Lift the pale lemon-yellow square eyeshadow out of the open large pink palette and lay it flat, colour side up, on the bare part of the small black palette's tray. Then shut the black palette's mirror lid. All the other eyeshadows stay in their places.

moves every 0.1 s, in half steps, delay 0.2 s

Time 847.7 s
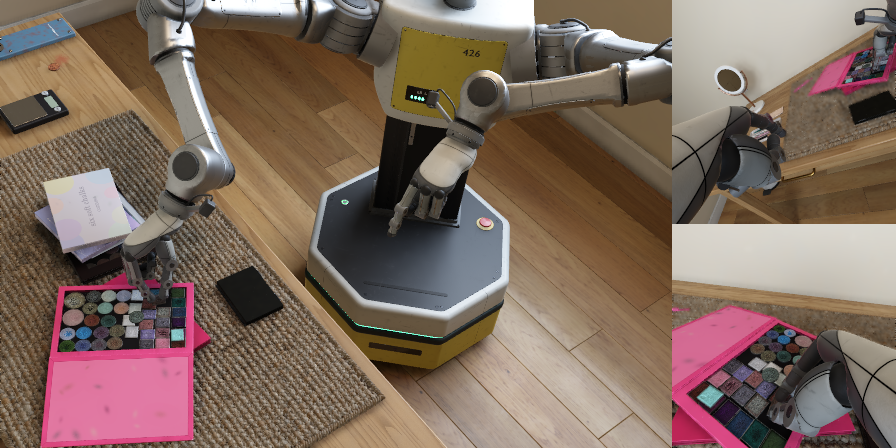C547 R442823501517590460406502465000t517539635i517560636m507547578r489543569e438750614 L553786520490598485553518583000t527415602i531382631m506456571r490459563e661728559

R503486503
R503484501
R503482501
R501484502
hold
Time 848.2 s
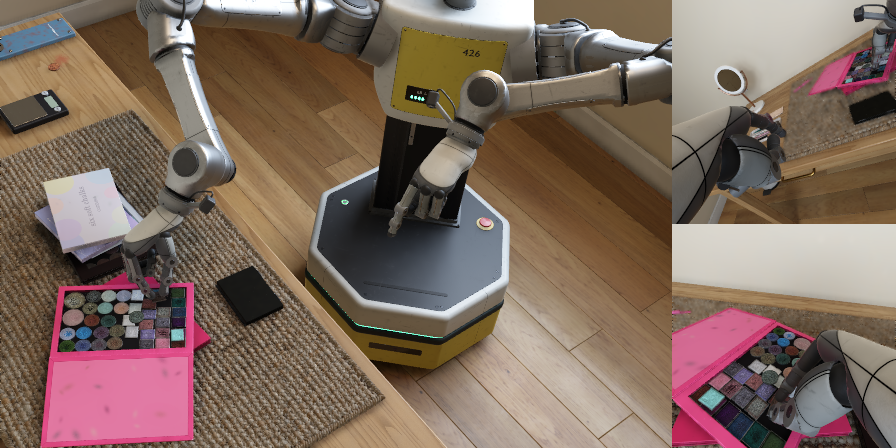C547 R442820501517590459406502465000t517539635i517560636m507547578r489543569e438749615 L553786520490598485553518583000t527415602i531382631m506456571r490459563e661728559

hold
hold
R511494517e502492504
R523488534
R531486548500508500500
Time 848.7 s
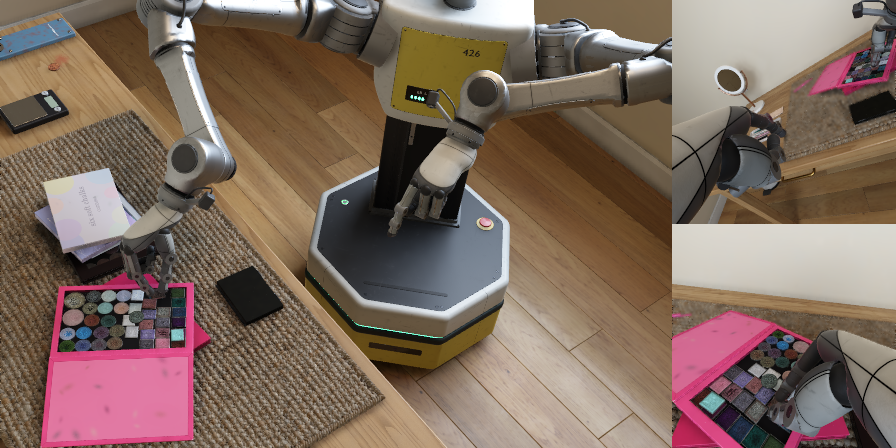C547 R442819501517590460406502465000t517539635i517560636m507547578r489543569e438748616 L553786520490598485553518583000t527415602i531382631m506456571r490459563e661728559

R536494556500518500500
R540498561500524500500
R541500563502526499500
R540506561502524499500e504490498
R537514554502520499500e506492493
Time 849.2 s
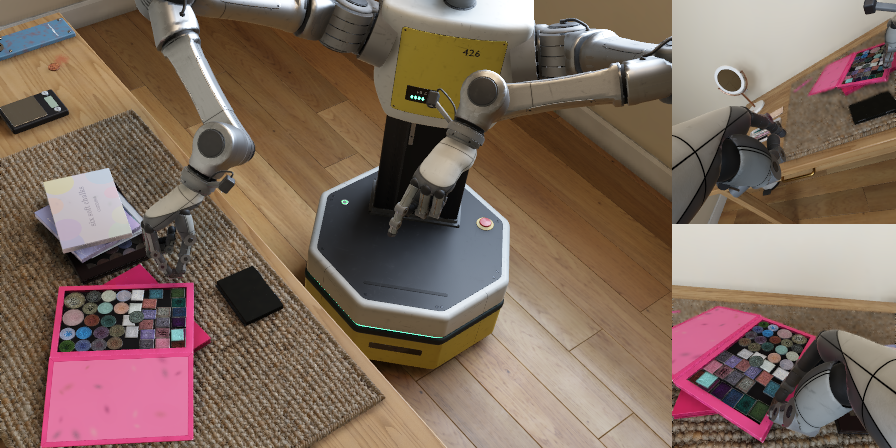C547 R450817515511590457402502478000t517539635i517560636m507547578r489543569e436746622 L553786520490598485553518583000t527415602i531382631m506456571r490459563e661728559

R528526541502512499500
R517534525
R511530515
R506522510
R505512507e497516493
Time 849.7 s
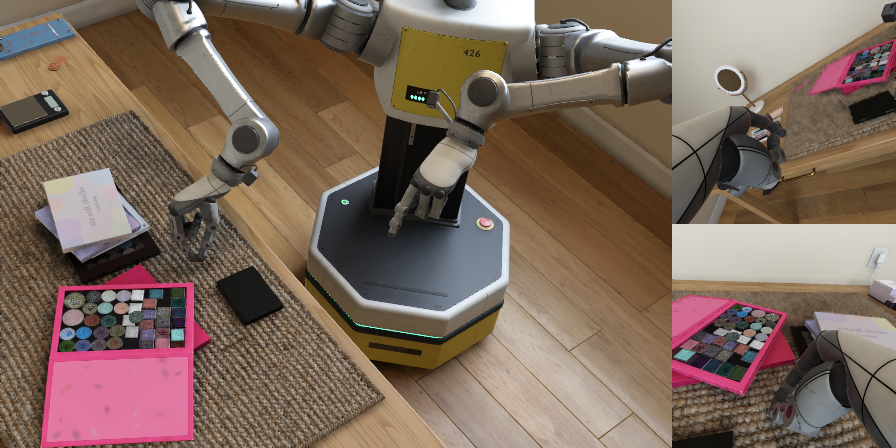C547 R457824526507590456400503490000t517539635i517560636m507547578r489543569e436747621 L553786520490598485553518583000t527415602i531382631m506456571r490459563e661728559

R503508503e495518493
R501504502e498512494
R500502500
R503500501
R503500501
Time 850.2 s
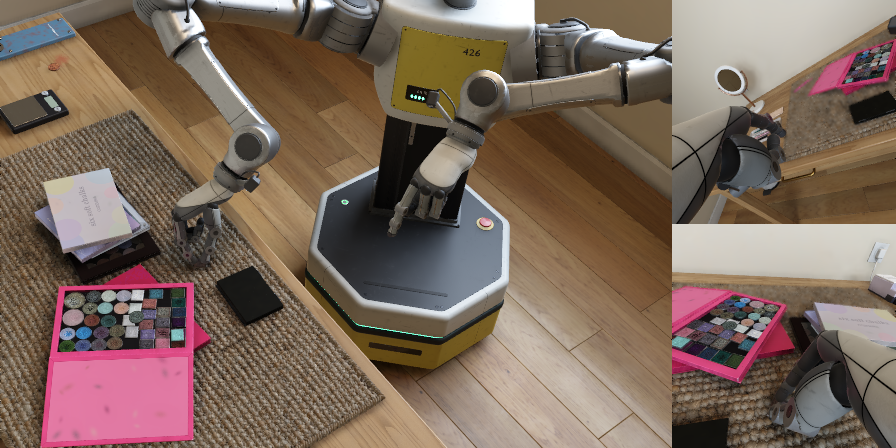C547 R457827527507590457401503490000t517539635i517560636m507547578r489543569e435750621 L553786520490598485553518583000t527415602i531382631m506456571r490459563e661728559

hold
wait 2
Ri500498499r500501499
Rt500501500i500501500m500500501r500501500
Rt500499500i500504500m500500502r500500502
Rt500498500
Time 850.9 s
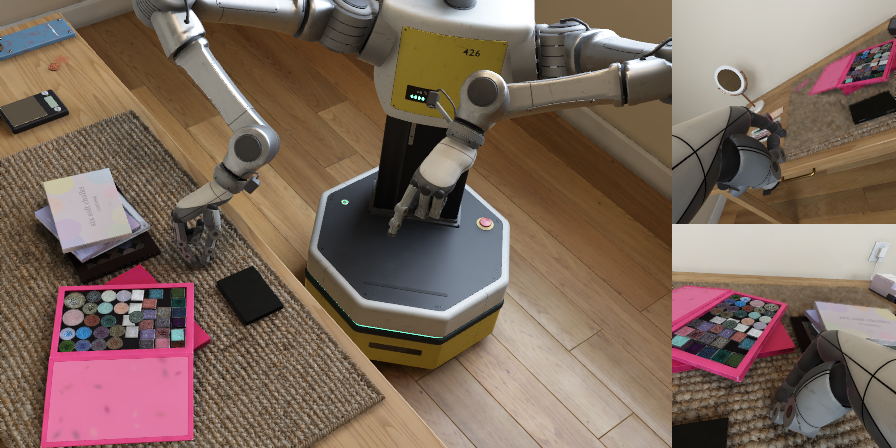C547 R457827526507590457401503490000t517539635i517560635m507547578r489544569e435750621 L553786520490598485553518583000t527415602i531382631m506456571r490459563e661728559

Ri500504500m500500502
hold
Ri499501500
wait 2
R503494501
R499484498
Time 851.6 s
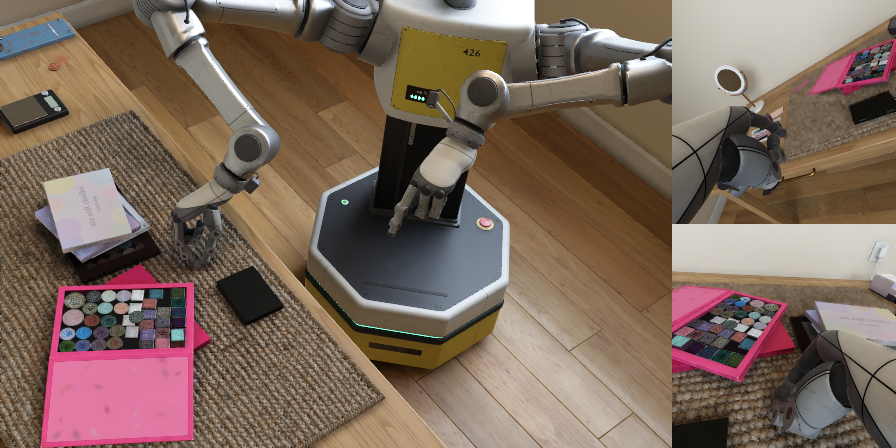C547 R457827526507590457401503490003t516537635i517565635m507547580r489544571e435750621 L553786520490598485553518583000t527415602i531382631m506456571r490459563e661728559

R494468492
R486456477
R478450462
R468458448
R462470440
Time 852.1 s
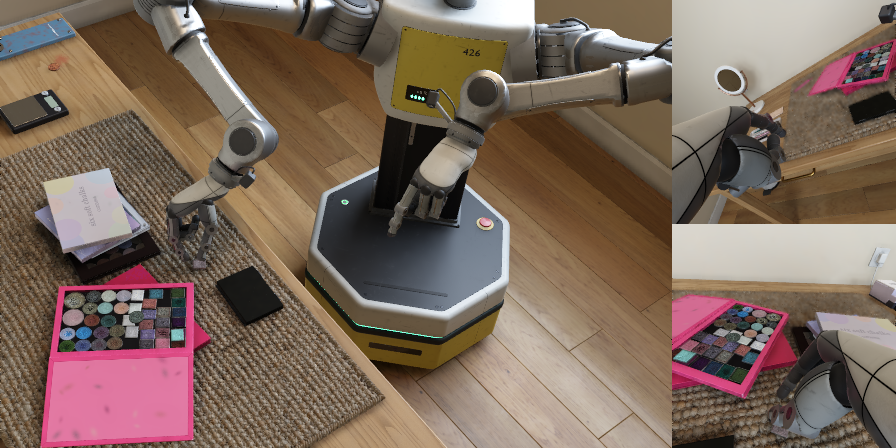C547 R454819521507590457401503490003t516537635i517565635m507547580r489544571e436748621 L553786520490598485553518583000t527415602i531382631m506456571r490459563e661728559

R459482437499500503500e518496460
R458490435
R457492433
R457496433
R462502440
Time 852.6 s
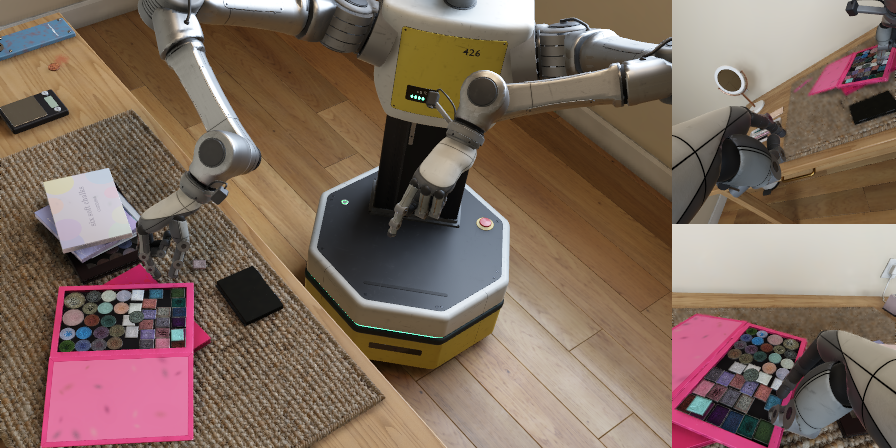C547 R443815504507590457401503490003t516537635i517565635m507547580r489544571e440747612 L553786520490598485553518583000t527415602i531382631m506456571r490459563e661728559

R469506452
R477506466e517510467
R485508478
R492504486
hold
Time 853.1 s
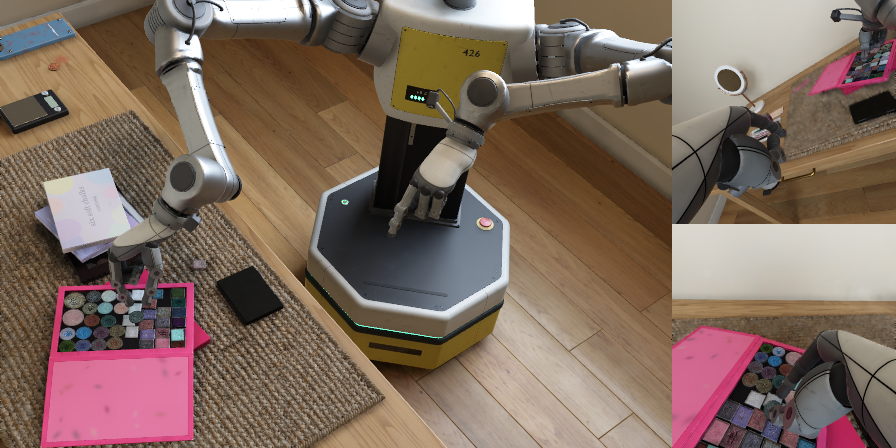C547 R435817492507590457401503490003t516537635i517565635m507547580r489544571e444750603 L553786520490598485553518583000t527415602i531382631m506456571r490459563e661728559

hold
hold
R503506501
R503514501500502500500
R503514501
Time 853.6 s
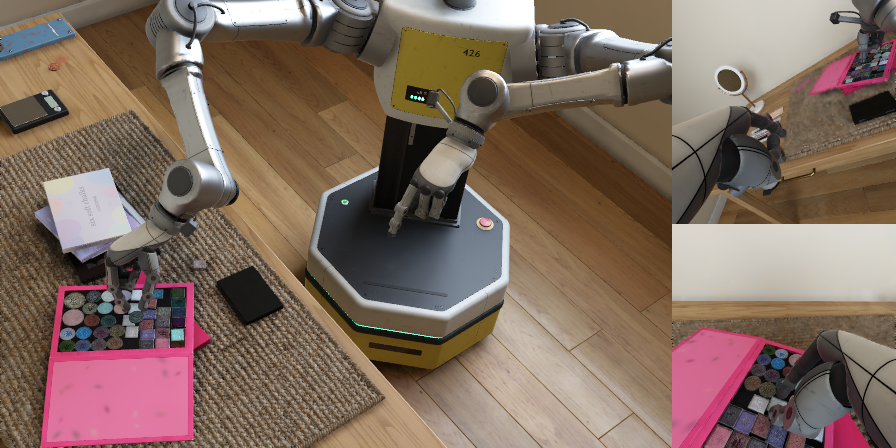C547 R434818491506590457401502490003t516537635i517565635m507547580r489544571e444751602 L553786520490598485553518583000t527415602i531382631m506456571r490459563e661728559

R503512501
R503508501
R501504502
hold
R503500503
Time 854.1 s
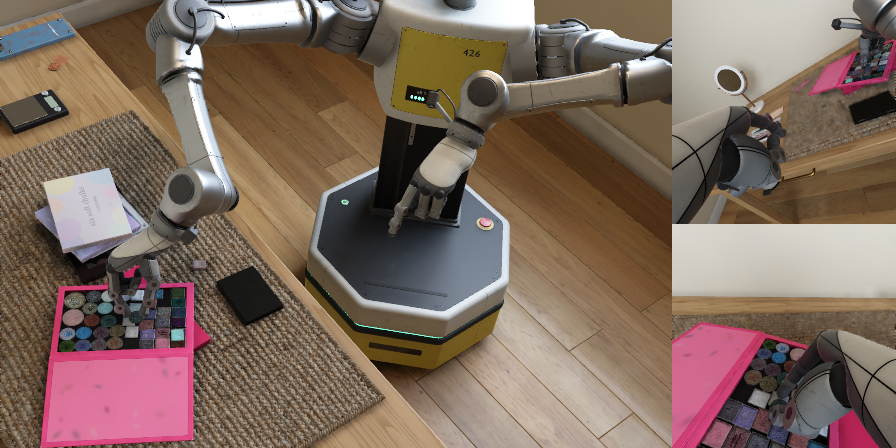C547 R434822491506590457400502491003t516537635i517565635m507547580r489544571e444753601 L553786520490598485553518583000t527415602i531382631m506456571r490459563e661728559

hold
hold
R501496502
hold
hold
R503498501
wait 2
R501498502
hold
R503500501
hold
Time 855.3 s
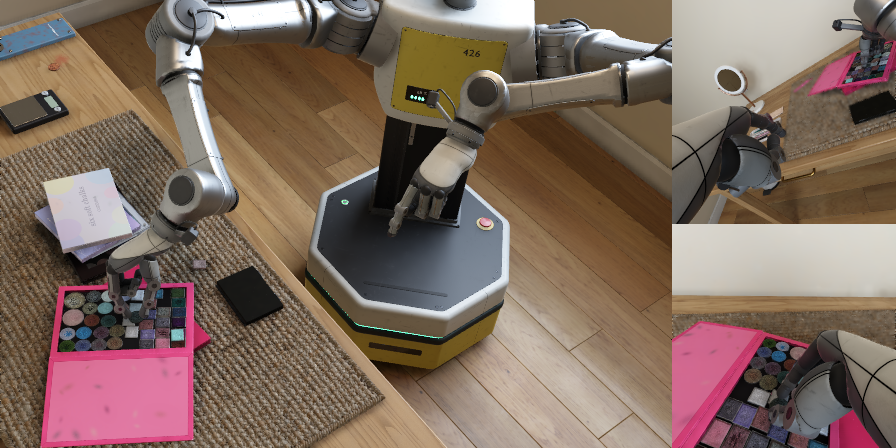C547 R434822491506590457400502491003t516537635i517565635m507547580r489544571e444753601 L553786520490598485553518583000t527415602i531382631m506456571r490459563e661728559

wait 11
Rt501504500i501497500
Rt501506500i501495500
hold
Rt500501500i500499500
Rt500502499i500498499m500500499r500500499
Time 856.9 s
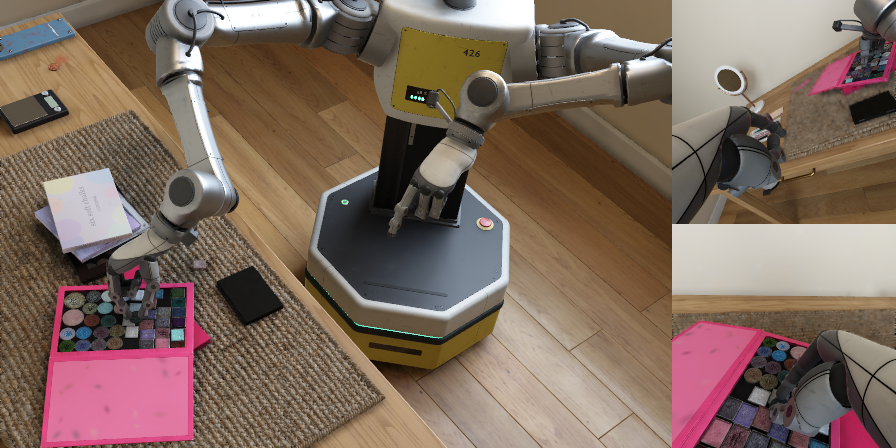C547 R434823491506590457400502491000t517540635i517562636m507547580r489544571e444753601 L553786520490598485553518583000t527415602i531382631m506456571r490459563e661728559

Rm500500498r500500498
Rm500500497
hold
Rr500500499
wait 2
R501496502
R501494502
R501492502
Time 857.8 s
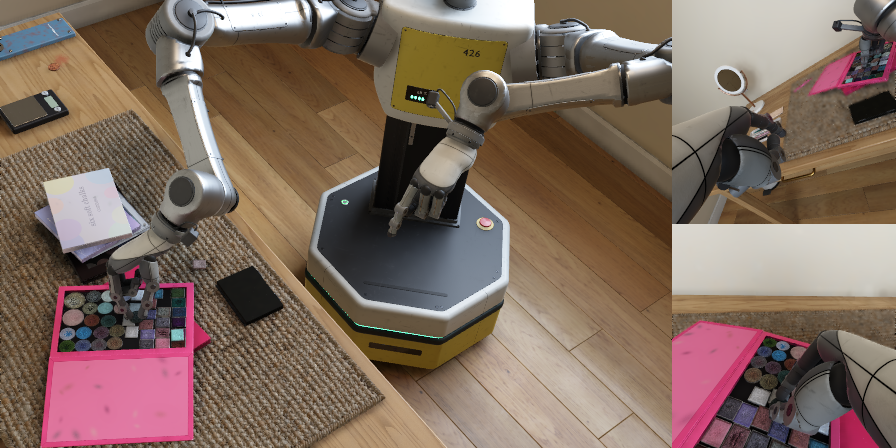C547 R434823491506590457400502491000t517540635i517562636m507548578r489544569e444753601 L553786520490598485553518583000t527415602i531382631m506456571r490459563e661728559

R503488503
R503486503
R503484501
R503482501
R503486501
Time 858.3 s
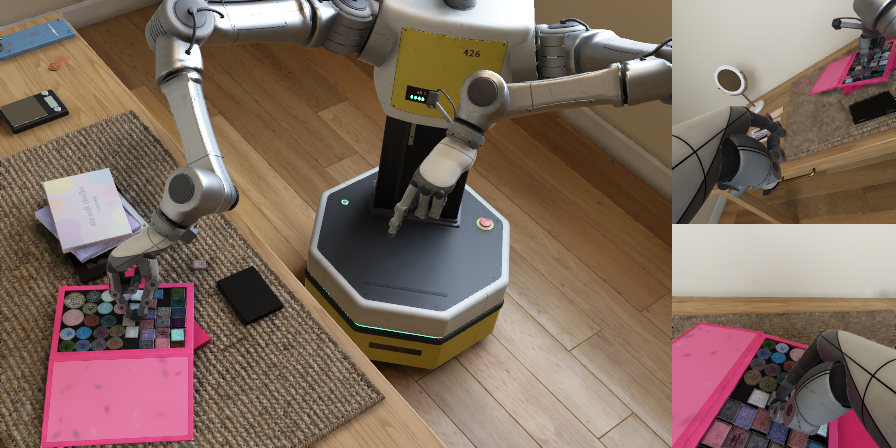C547 R434821491506590457400502491000t517539635i517562636m507548578r489544569e444752602 L553786520490598485553518583000t527415602i531382631m506456571r490459563e661728559

R503492501
hold
hold
R512494519
R522490538e490486523
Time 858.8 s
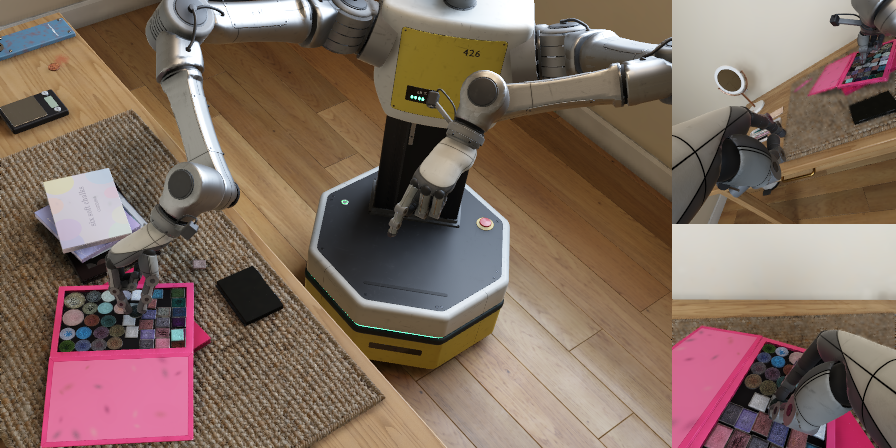C547 R434819491506590457400502491000t517539635i517562636m507548578r489544569e444752602 L553786520490598485553518583000t527415602i531382631m506456571r490459563e661728559

R534488555e486484534
R540492566500498500500e482488540
R542496571500496500500e480492545
R542498571500494500500e481492544
R542498571502494499500
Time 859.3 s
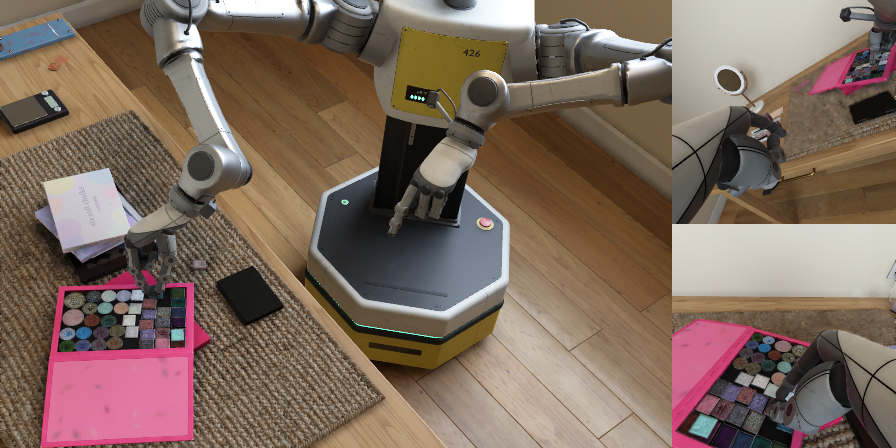C547 R443817505506590456401502490000t517539635i517562636m507548578r489544569e439748612 L553786520490598485553518583000t527415602i531382631m506456571r490459563e661728559

R542498569502494499500
R543500569502494499500
R544504570502492499500
R544508570
R541514568500496500500e491502530
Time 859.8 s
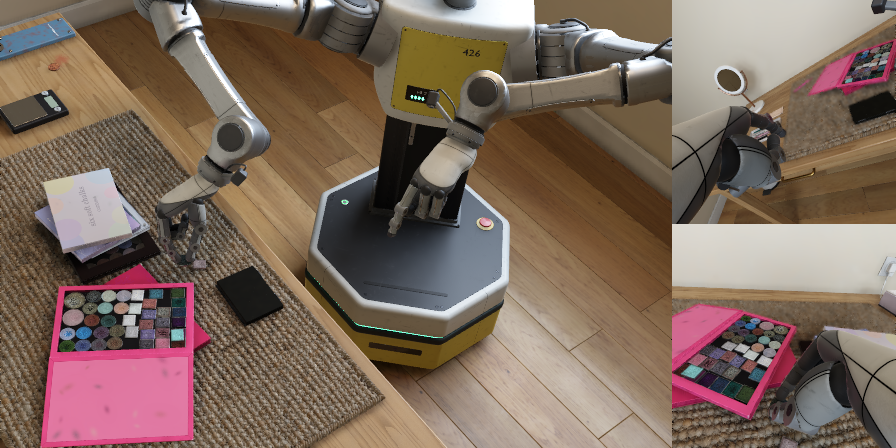C547 R454818523508590457401501484000t517540635i517562636m507548578r489544568e434748625 L553786520490598485553518583000t527415602i531382631m506456571r490459563e661728559

R532522552e493502516
R523528536
R514526524
R511522517
R506514508
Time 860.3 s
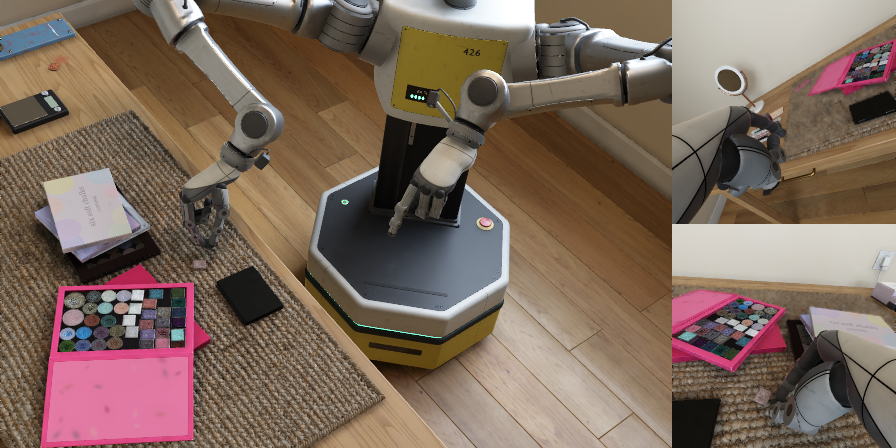C547 R461824535509590456402501482000t517540635i517562636m507548578r489544568e432750629 L553786520490598485553518583000t527415602i531382631m506456571r490459563e661728559

R503512503502498499500
R503508501
hold
R501500502
R501500502
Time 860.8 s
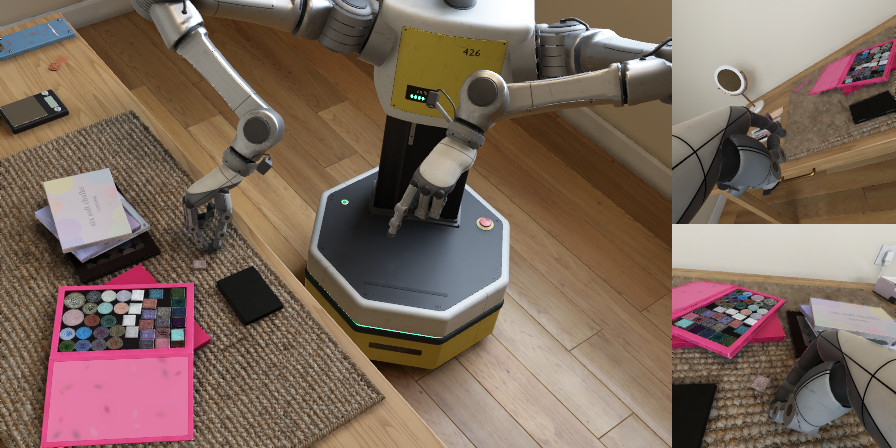C547 R462827536510590457402502481000t517540635i517562636m507548578r489544568e432751629 L553786520490598485553518583000t527415602i531382631m506456571r490459563e661728559

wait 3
Rt500501499i500499499
Rt500499500i500501500m500500502r500500502
Rt500497500i500502500r500500503
hold
Rm500500501
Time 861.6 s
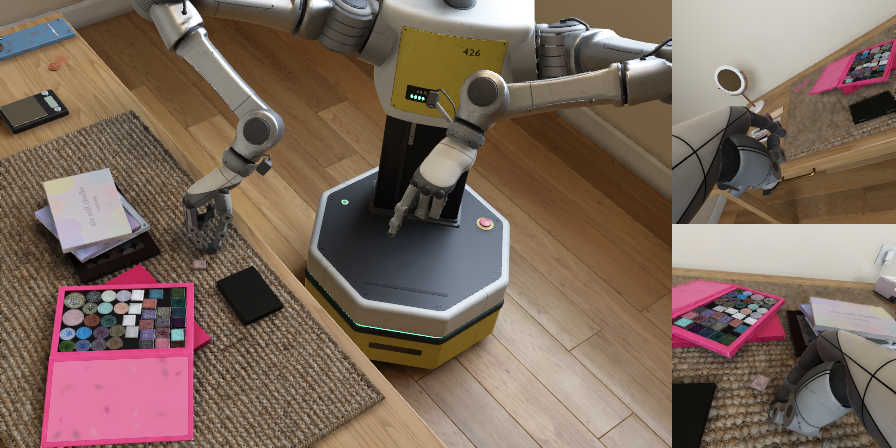C547 R462828536510590457402502481001t517539635i517563635m507547579r489543570e432751629 L553786520490598485553518583000t527415602i531382631m506456571r490459563e661728559

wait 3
R503496501
R500492500
R495476493
R488460481
R477454460499502503500
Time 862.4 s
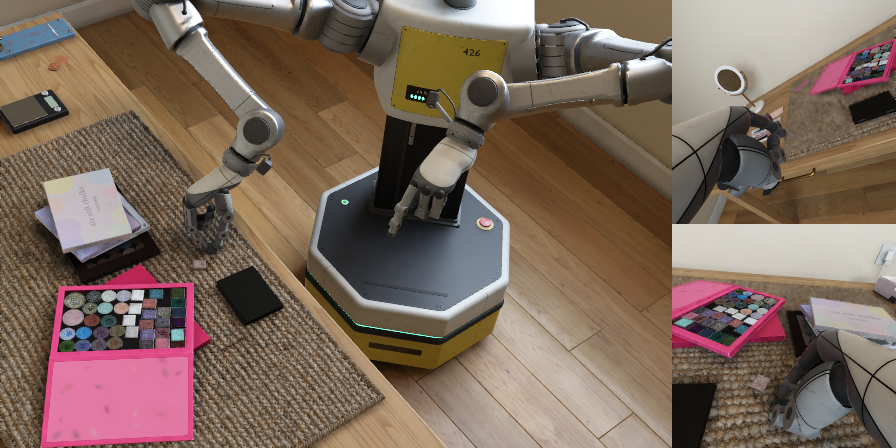C547 R461827536510590457402502481003t516537635i517564635m507548580r489544571e432750629 L553786520490598485553518583000t527415602i531382631m506456571r490459563e661728559

R466460443500504504500e514484471
R460474430499506507500e520488453
R457488427497510510500e521496441
R455498428498512512500e523504434
R456502430496510512500e524508436
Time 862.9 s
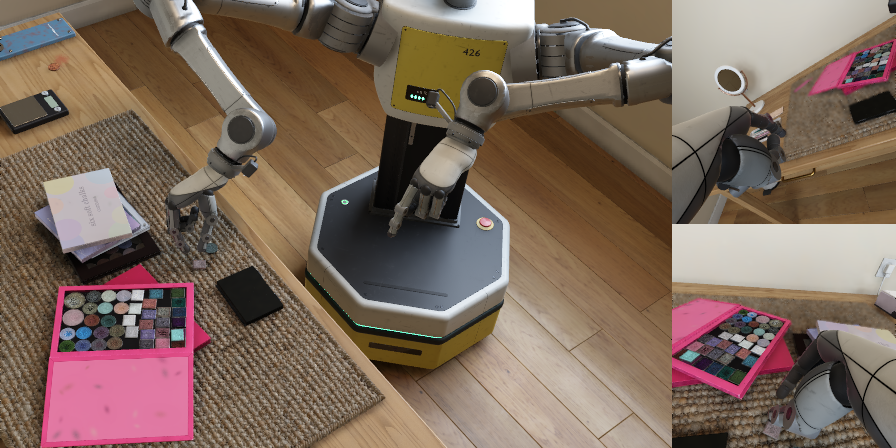C547 R453818522506590457401499485003t516537635i517564635m507548580r489544571e436747621 L553786520490598485553518583000t527415602i531382631m506456571r490459563e661728559

R465506441497506508500
R473510455
R481512469
R487512479
R494510492
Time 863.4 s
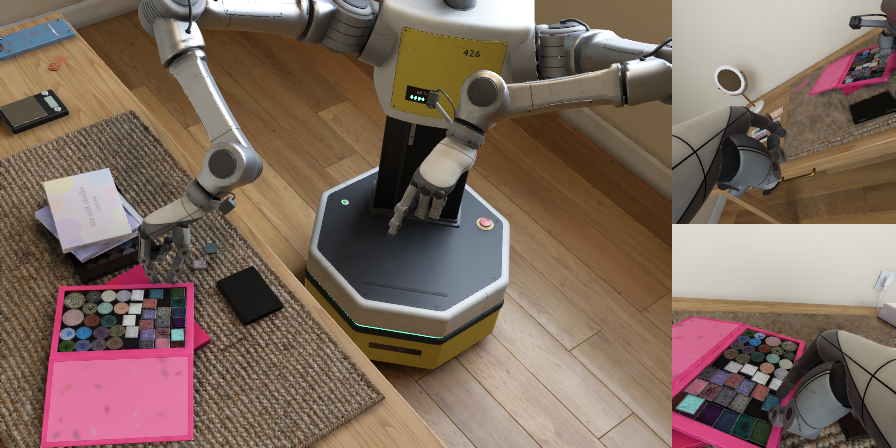C547 R443820506498590456401493491003t516537635i517564635m507548580r489544571e440750610 L553786520490598485553518583000t527415602i531382631m506456571r490459563e661728559

R499506498
R501502502
R501502502
hold
R503500501
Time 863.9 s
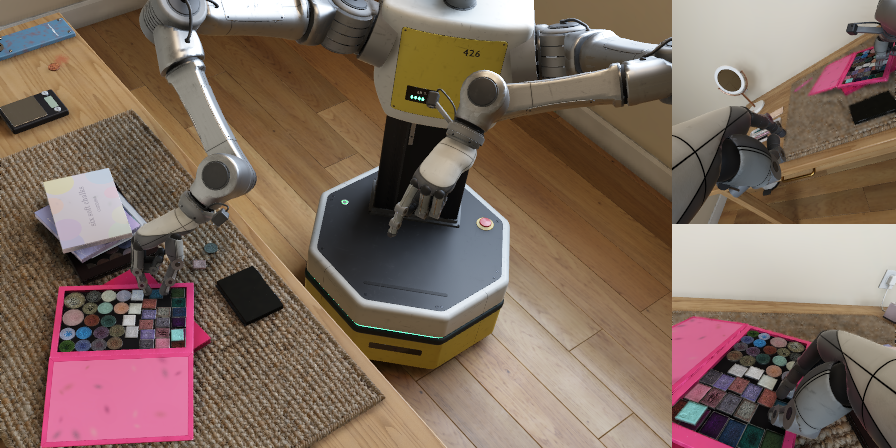C547 R441823504497590456401493491003t516537635i517564635m507548580r489544571e440751609 L553786520490598485553518583000t527415602i531382631m506456571r490459563e661728559

hold
hold
R502498504
hold
hold
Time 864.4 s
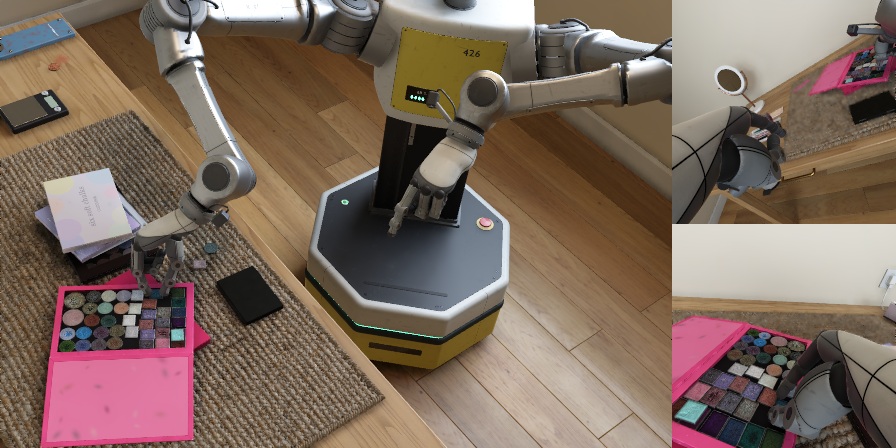C547 R441823504497590456401493491003t516537635i517564635m507548580r489544571e440751609 L553786520490598485553518583000t527415602i531382631m506456571r490459563e661728559

hold
hold
hold
R501498502
hold
hold
hold
R500498500
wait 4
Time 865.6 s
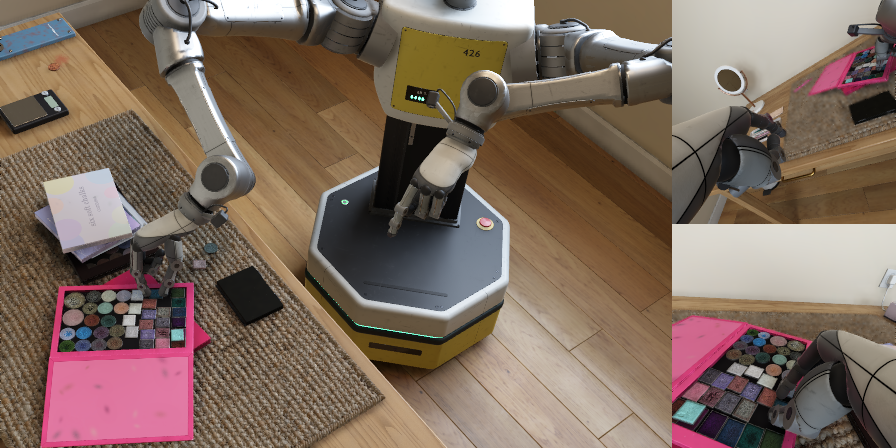C547 R441823504497590456401493491003t516537635i517564635m507548580r489544571e440752609 L553786520490598485553518583000t527415602i531382631m506456571r490459563e661728559

hold
R501498502
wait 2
R501496502
hold
R501496502
hold
R501498502
hold
R501498502
hold
R501496502
hold
R500496500
hold
R501498502
hold
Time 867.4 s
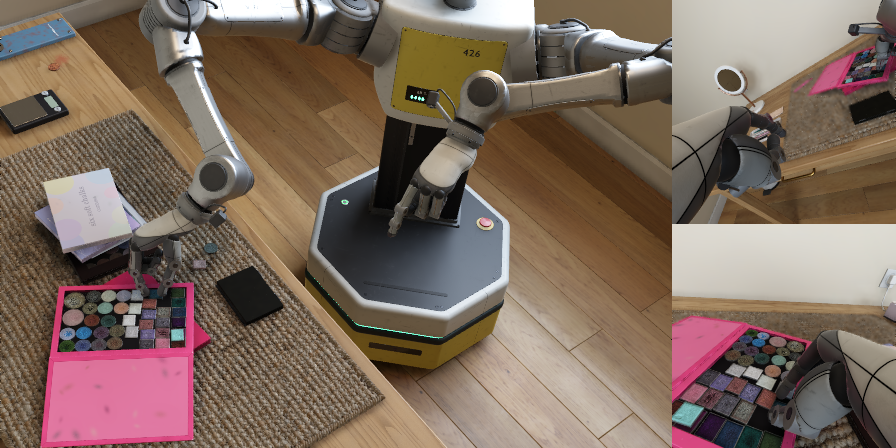C547 R440823504497590456401493491004t516536635i517564635m507548580r489544571e440752609 L553786520490598485553518583000t527415602i531382631m506456571r490459563e661728559

hold
R501498502
hold
R499496503
hold
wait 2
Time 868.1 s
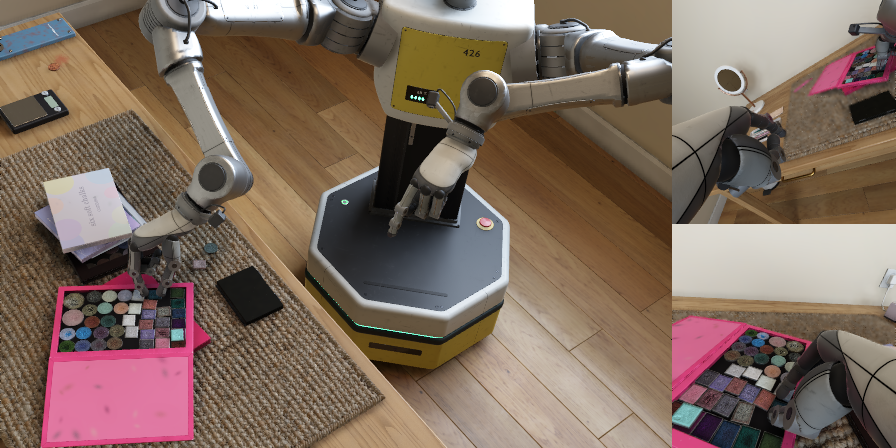C547 R439823504497590456401493491004t516536635i517564635m507548580r489544571e440752609 L553786520490598485553518583000t527415602i531382631m506456571r490459563e661728559

hold
R501498502
hold
hold
hold
hold
R501496502
hold
hold
hold
hold
hold
hold
R501496502
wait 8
R500498500
hold
hold
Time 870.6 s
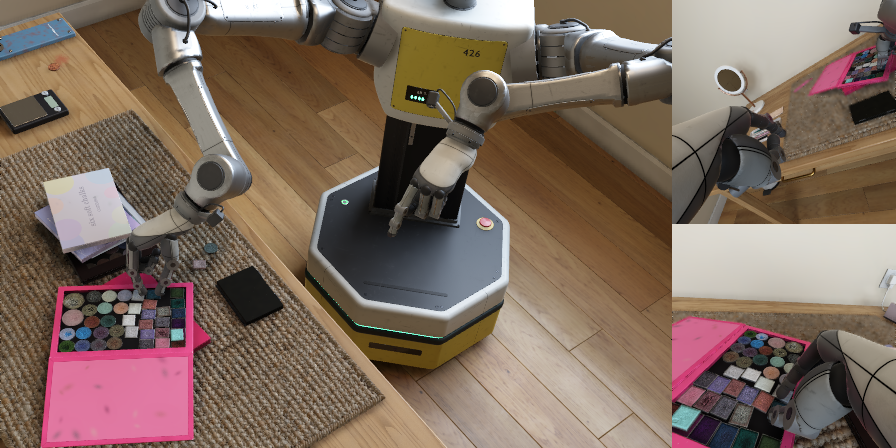C547 R439823504497590456401493491004t516536635i517564635m507548580r489544571e440752609 L553786520490598485553518583000t527415602i531382631m506456571r490459563e661728559

hold
hold
hold
R501496502
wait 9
R501496502
hold
hold
R501498502
hold
hold
hold
hold
hold
hold
hold
hold
R500498500
hold
hold
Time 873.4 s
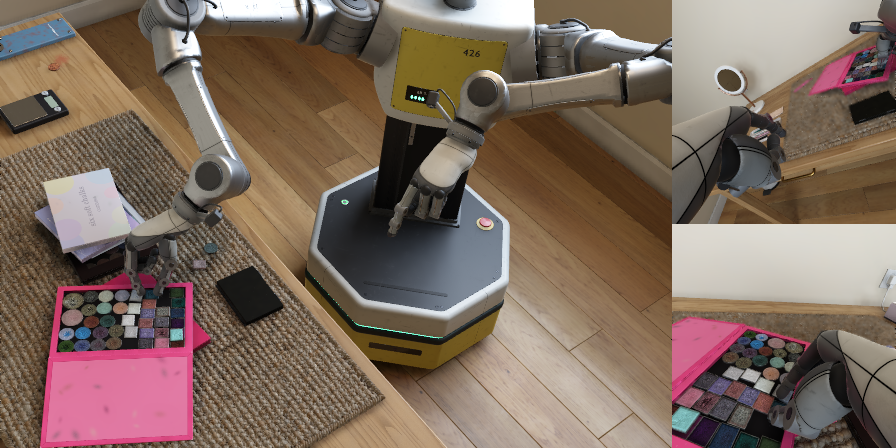C547 R438823504497590456401493491004t516536635i517564635m507548580r489544571e439752610 L553786520490598485553518583000t527415602i531382631m506456571r490459563e661728559

hold
hold
hold
hold
R501496502
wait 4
R505496502
R505492502
R502488499
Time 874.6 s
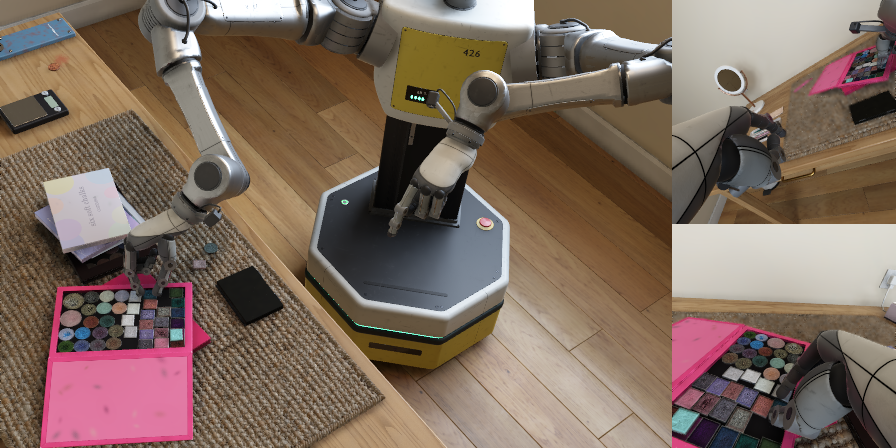C547 R438823504497590456401493491004t516536635i517564635m507548580r489544571e439752610 L553786520490598485553518583000t527415602i531382631m506456571r490459563e661728559

R495488493501500497500
R491488482501500493500e508494488
R484486472500500489500e510496483
R480484467501498487500e511498480
R477490464500498485500
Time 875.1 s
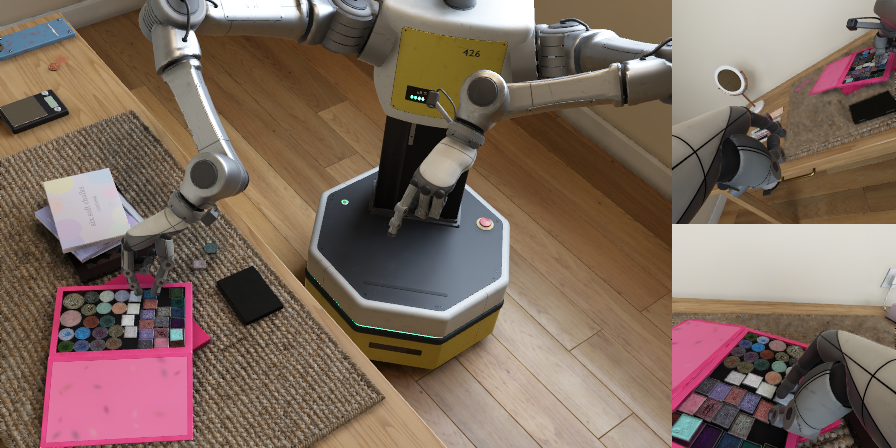C547 R437821501501590456401496491004t516536635i517564635m507548580r489544571e441751608 L553786520490598485553518583000t527415602i531382631m506456571r490459563e661728559

R478496463501498487500
R482504471500500489500
R485506478501500491500
R491504484500500494500
R494500490498500496500
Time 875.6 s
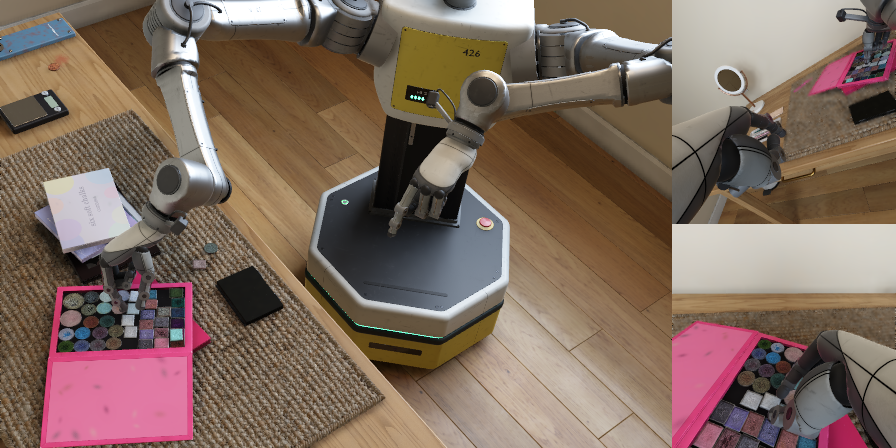C547 R431821492513590457401509490003t516536635i517564635m507548580r489544571e443753603 L553786520490598485553518583000t527415602i531382631m506456571r490459563e661728559

R496500495499500498500
R500498500
hold
hold
R503500503
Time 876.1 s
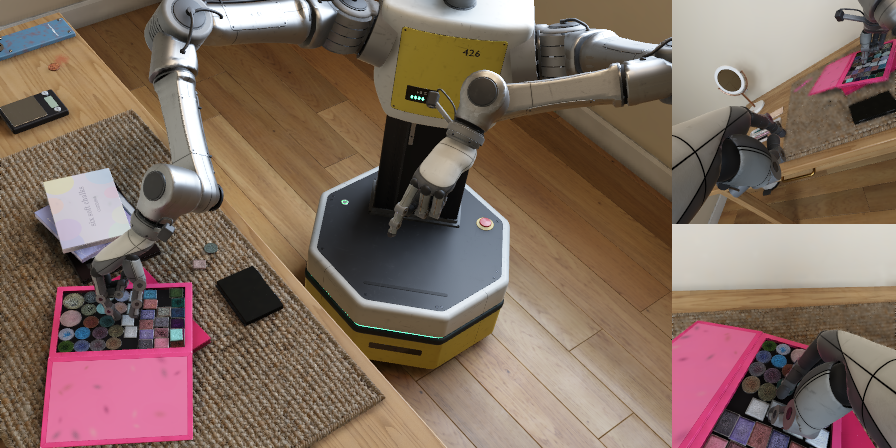C547 R430822489516589457401512489003t516536635i517564635m507548580r489544571e443753602 L553786520490598485553518583000t527415602i531382631m506456571r490459563e661728559

hold
R503500501
R503500501
R503500501
R505500502
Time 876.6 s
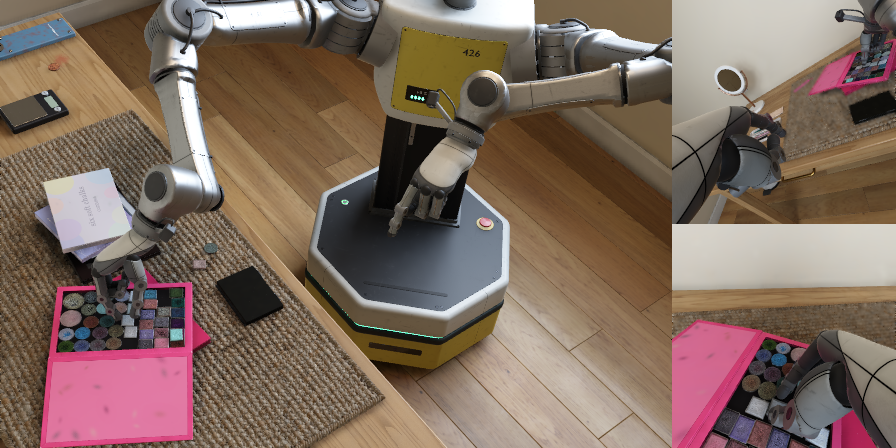C547 R430822489515589457401512489003t516536635i517564635m507548580r489544571e443754602 L553786520490598485553518583000t527415602i531382631m506456571r490459563e661728559

R505500502
R503500501
hold
R503498501
hold
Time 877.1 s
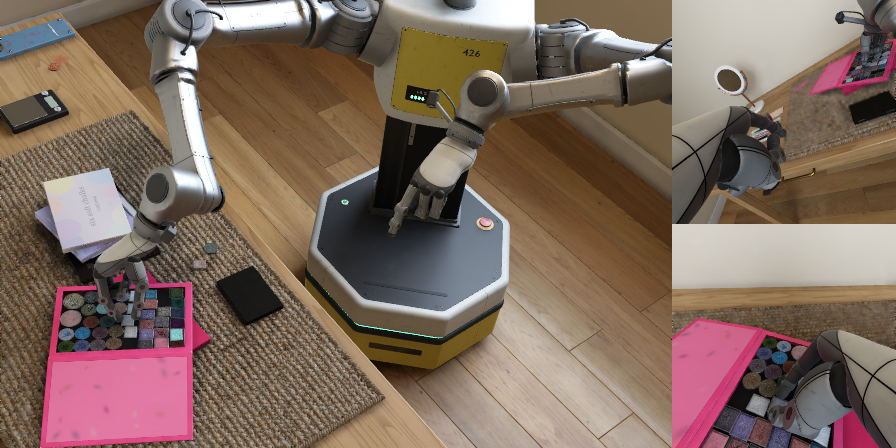C547 R431823489515589457401512489003t516536635i517564635m507548580r489544571e443754602 L553786520490598485553518583000t527415602i531382631m506456571r490459563e661728559

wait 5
R503496503
hold
hold
R503498501
hold
hold
R505496502
hold
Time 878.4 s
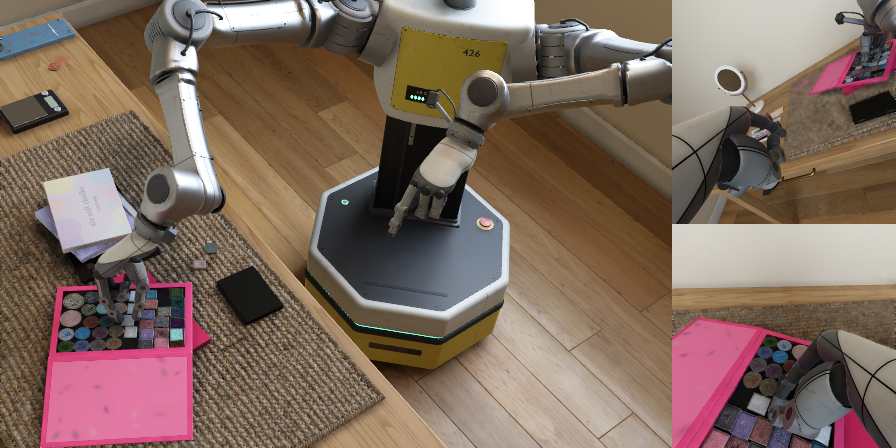C547 R431823489515589457401512489003t516536635i517564635m507548580r489544571e443754602 L553786520490598485553518583000t527415602i531382631m506456571r490459563e661728559

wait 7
R505496502
hold
hold
R503498501
hold
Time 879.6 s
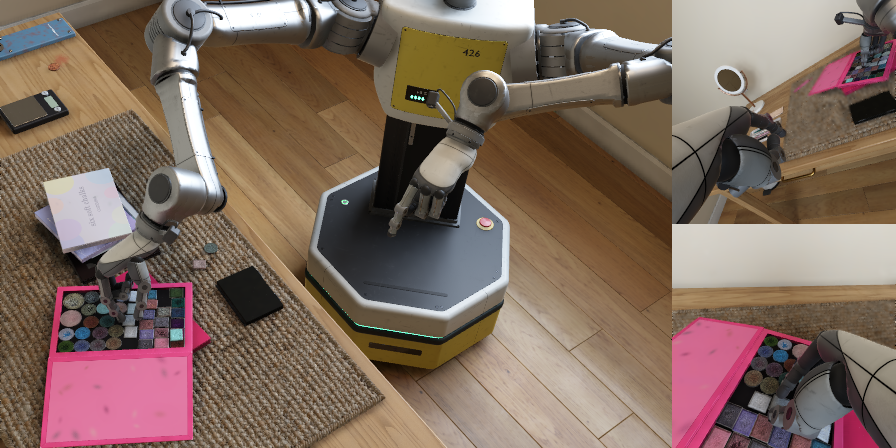C547 R432823489515589457401512489004t516536635i517565636m507548580r489544571e443754602 L553786520490598485553518583000t527415602i531382631m506456571r490459563e661728559

hold
hold
R503496503
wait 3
R504498500
hold
hold
R503496503
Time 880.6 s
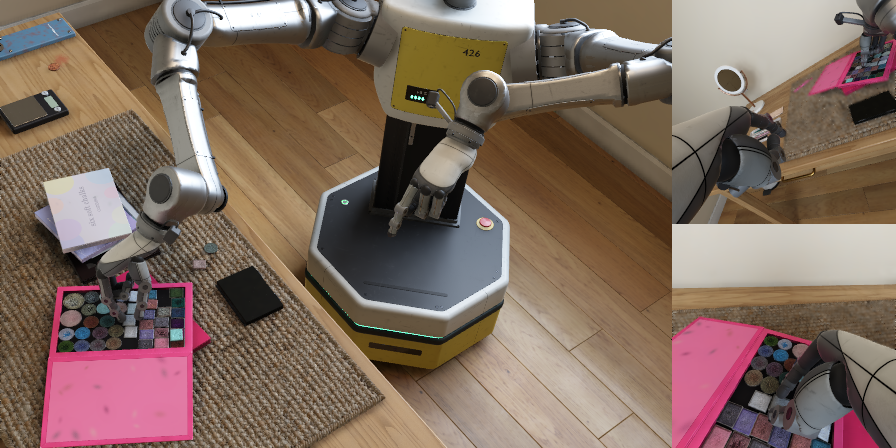C547 R432823489515589457401512489004t516536635i517565636m507548580r489544571e444754601 L553786520490598485553518583000t527415602i531382631m506456571r490459563e661728559

hold
hold
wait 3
R503496503
R505496502
hold
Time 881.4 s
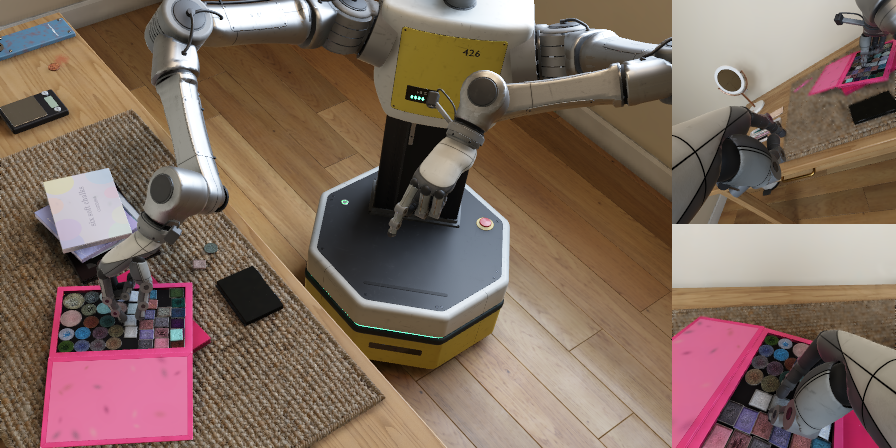C547 R432823490515589457401512489004t516536635i517565636m507548580r489544571e443754602 L553786520490598485553518583000t527415602i531382631m506456571r490459563e661728559

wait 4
R503498503
hold
hold
R503496501i499500500
hold
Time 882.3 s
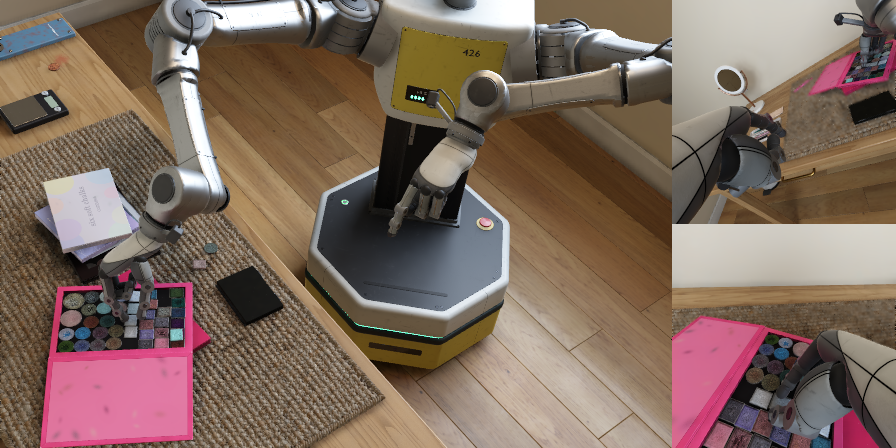C547 R433823490515589457401512489003t516536635i517564636m507548580r489544571e443754602 L553786520490598485553518583000t527415602i531382631m506456571r490459563e661728559

hold
hold
R505498502
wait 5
R503496501
R503494501i500501500
R501492502
R496492502
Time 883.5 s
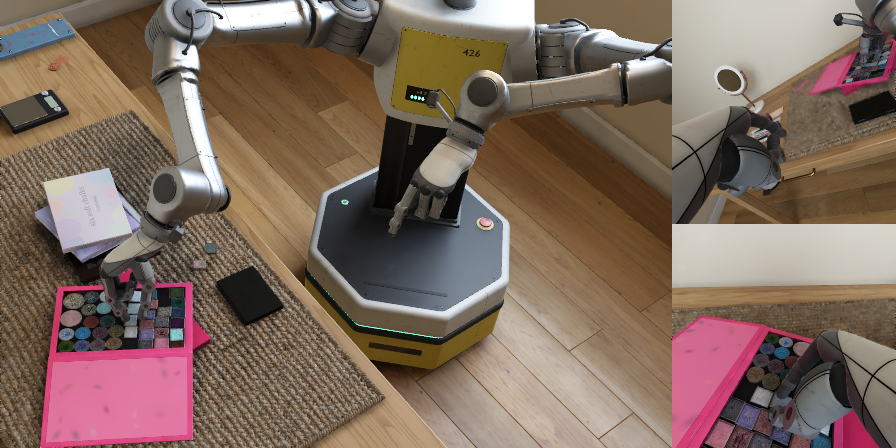C547 R434823490515589457401512489003t516536635i517564636m507548580r489544571e444754601 L553786520490598485553518583000t527415602i531382631m506456571r490459563e661728559

R494494500
R492498501
R494500500e506498493
R496500500
hold
